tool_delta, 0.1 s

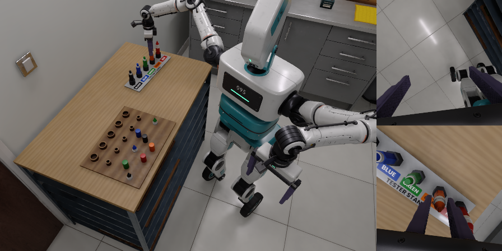R -219 1030 1429, 0 100 0, -4 0 100, 34. L 272 821 410, 0 100 0, -67 0 74, 128. Base. Camera 1129, 1 78 63, 100 -1 0

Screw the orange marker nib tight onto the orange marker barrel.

R500500500500500487505 L500500500 B500500500
